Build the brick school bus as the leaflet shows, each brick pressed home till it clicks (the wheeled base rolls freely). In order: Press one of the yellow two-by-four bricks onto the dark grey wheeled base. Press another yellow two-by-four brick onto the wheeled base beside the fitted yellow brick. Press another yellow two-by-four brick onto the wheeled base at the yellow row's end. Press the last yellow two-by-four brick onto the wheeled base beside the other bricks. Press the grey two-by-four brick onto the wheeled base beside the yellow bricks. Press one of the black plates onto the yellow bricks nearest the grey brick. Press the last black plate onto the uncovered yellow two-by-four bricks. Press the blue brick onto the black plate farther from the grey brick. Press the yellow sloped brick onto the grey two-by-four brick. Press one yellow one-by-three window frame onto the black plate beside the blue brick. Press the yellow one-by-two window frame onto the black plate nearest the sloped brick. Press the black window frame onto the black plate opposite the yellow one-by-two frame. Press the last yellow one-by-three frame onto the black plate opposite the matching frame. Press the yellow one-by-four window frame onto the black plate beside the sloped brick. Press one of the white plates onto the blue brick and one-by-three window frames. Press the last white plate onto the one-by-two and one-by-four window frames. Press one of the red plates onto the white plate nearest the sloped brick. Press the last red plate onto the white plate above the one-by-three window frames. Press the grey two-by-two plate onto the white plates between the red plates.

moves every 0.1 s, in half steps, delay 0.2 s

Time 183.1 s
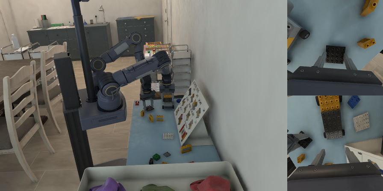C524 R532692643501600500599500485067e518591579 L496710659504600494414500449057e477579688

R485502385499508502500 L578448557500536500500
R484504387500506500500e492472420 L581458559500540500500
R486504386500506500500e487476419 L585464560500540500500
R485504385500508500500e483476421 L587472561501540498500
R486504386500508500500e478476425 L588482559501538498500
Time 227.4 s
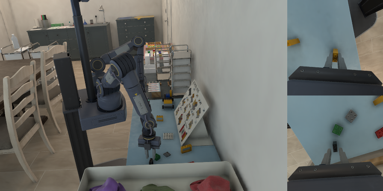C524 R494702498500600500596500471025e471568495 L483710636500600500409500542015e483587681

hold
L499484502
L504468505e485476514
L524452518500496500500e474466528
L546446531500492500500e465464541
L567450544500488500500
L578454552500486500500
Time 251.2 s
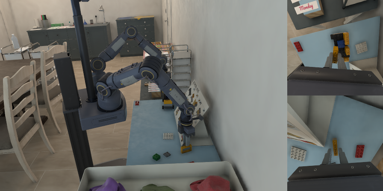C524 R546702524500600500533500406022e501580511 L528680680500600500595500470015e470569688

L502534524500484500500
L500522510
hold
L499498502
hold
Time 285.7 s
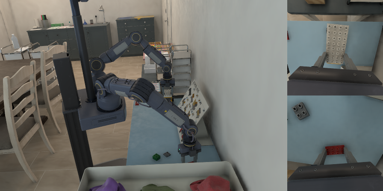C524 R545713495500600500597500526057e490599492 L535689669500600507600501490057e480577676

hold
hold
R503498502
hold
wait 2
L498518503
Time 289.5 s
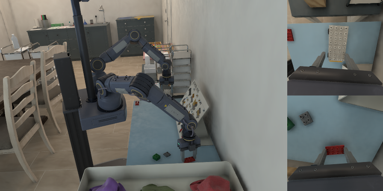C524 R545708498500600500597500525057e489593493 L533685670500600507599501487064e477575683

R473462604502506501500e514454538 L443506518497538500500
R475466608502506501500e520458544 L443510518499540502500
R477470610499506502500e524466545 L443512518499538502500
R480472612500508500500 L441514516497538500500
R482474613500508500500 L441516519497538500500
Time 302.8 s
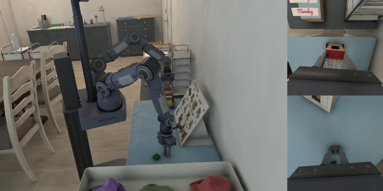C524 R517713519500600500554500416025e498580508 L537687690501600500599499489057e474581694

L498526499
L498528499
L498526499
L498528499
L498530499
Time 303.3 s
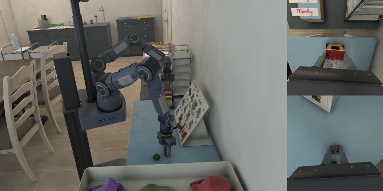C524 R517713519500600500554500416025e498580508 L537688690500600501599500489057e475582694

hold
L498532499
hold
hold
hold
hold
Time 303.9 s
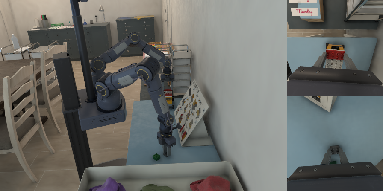C524 R517713519500600500554500416025e498580508 L537688690500600501599500489057e475583694

R502498504
hold
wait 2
L498516499
L498502499498500499510
L498500499498500499507
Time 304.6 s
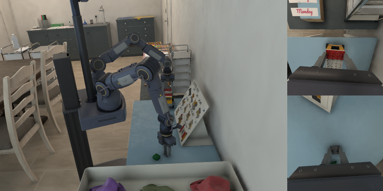C524 R517713519500600500554500416025e498580508 L537688690500600501599500489057e475583694

hold
hold
hold
hold
hold
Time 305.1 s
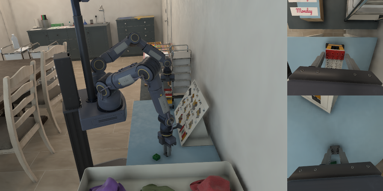C524 R518713519500600500554500416025e498580508 L537688690500600500599500489067e475582694

hold
hold
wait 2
R498484503 L497482500
R499466512500498500500 L494466501500500500516
R503452540500492500500e489466515 L478458506
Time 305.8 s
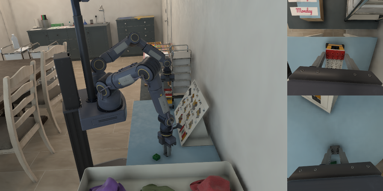C524 R518713519500600500554500416025e498579508 L537688690500600500599500489064e475582694

R507452572500488500500e502464534 L459468512
R510458594500486500500 L432488522
R510464609500484500500 L407508529
R510470609500482500500 L396522531
R510474611500482500500 L396528531e455478531
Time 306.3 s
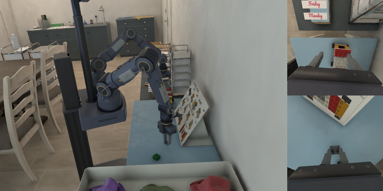C524 R520702535500600500561500421025e497571514 L527681693501600500599499489080e468573696

R510478611500482500500 L403530528
R511478614500482500500 L410530526
R511478610500482500500e524502552 L431522519
R510478611503482500500e523506549 L453516513
R510478611503482500500e523508554 L475508507
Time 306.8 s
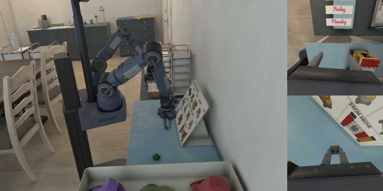C524 R523696563500600500573500432025e504568531 L503689700501600500599499489080e457567703

R512478613500482500500e524510559
R513480611500482500500e524516559
R510480611500482500500e522518561
R511480610501482498500
R512478613501482498500
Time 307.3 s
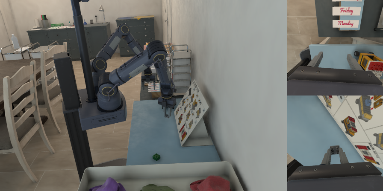C524 R526691592500600500583500444025e510570545 L499690701500600500599500489080e455566704

R512480613500482500500
R511480610500482500500
R510480611501482498500
R511480610503482500500e510534567
R512482613502482501500e509540573
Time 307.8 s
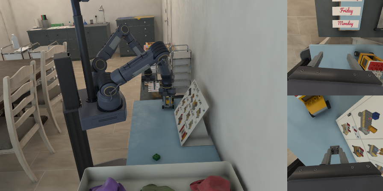C524 R529686620500600500591500458025e514575562 L499690701500600500599500489080e455566704

R513484608500482500500e503542574
R512482613501482498500e497542582
R511482610501482498500e492544583
R511484610501482498500e485548588
R511490610501482498500
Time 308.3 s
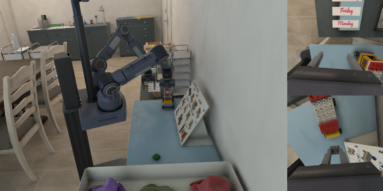C524 R533681649499600500596501473025e515584581 L499690701500600500599500489080e455566704

R510498601501484498500
R508506590501486498500
R506518559501490498500
R505524534
R505518511501498498500
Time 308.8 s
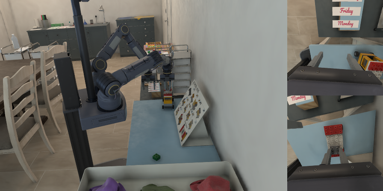C524 R535681675499600500599500488025e509597604 L499690701500600500599500489080e455566704

hold
hold
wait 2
R498498496
R498498493 L500498497
L501498496
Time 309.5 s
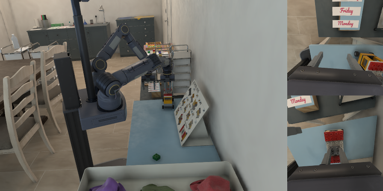C524 R536684678500600500599500489025e506603609 L499690701500600500599500489080e455566704

R499498494
R498498496
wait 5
R498502499
R498508499
R498510499
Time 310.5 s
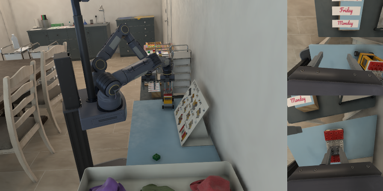C524 R536684678500600500599500489025e507602608 L499690701500600500599500489080e455566704

R500506497
R502504497
R502504497
R497504498
R492502497
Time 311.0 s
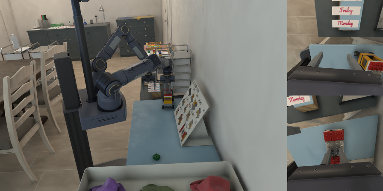C524 R536686678500600500599500489025e507603608 L499690701500600500599500489080e455566704

R494504498
R500508497
R500512497
R498516496
R498520496
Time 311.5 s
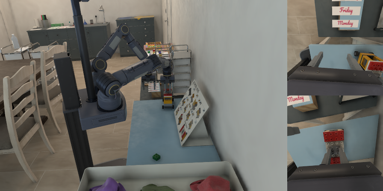C524 R536687678500600500599500489025e507604609 L499690701500600500599500489080e455566704

R498518496
hold
R498520493
hold
hold
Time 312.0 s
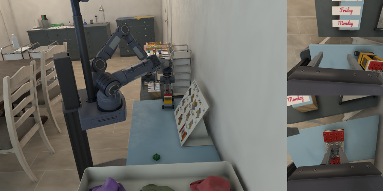C524 R536688678500600501599500489025e507605609 L499690701501600500599499489080e455566704

hold
R499508494
R499500494499500502510
R498498496499500502507
hold
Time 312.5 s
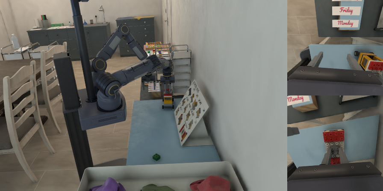C524 R536688678500600501599500489025e507605609 L499690701500600500599500489080e455567704

hold
R498496496 L497498498
hold
hold
hold
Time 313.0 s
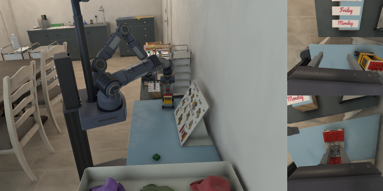C524 R536688678500600500599500489032e507605609 L499690701500600500599500489080e455566704

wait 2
R498484496
R496466495500500500540
R486440482500500500540
R472428467500500500540e513434458
R462420447501500498540e519418437
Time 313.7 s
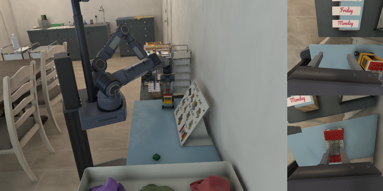C524 R536684677500600500599500489032e507602608 L499690701500600500599500489080e455566704

R453428436500500500540
R446432431500500500540
R443436432499500502537
R447442434
R452450440
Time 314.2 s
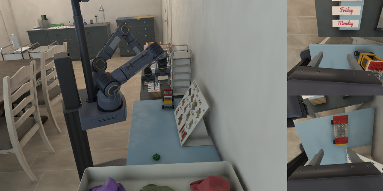C524 R525665664501600500599499489084e509582593 L499690701500600500599500489080e455566704

R463462453
R474474468
R486484482
hold
hold
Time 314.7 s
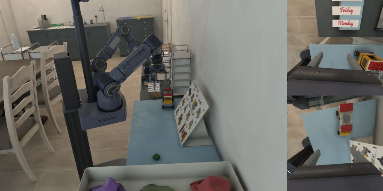C524 R515655652500600500599500489100e507568580 L499690701500600500599500489080e455566704

hold
hold
hold
hold
R500500497
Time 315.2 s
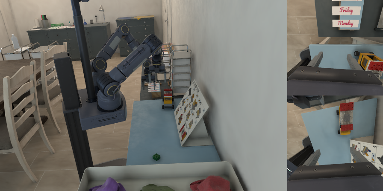C524 R515655652500600500599500489100e506567579 L499690701500600500599500489080e455566704

hold
hold
hold
hold
hold
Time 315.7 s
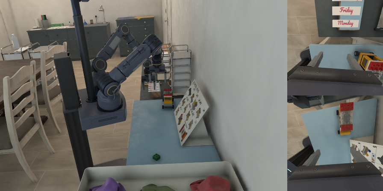C524 R515655652500600500599500489100e506567579 L499690701500600500599500489080e455566704

done
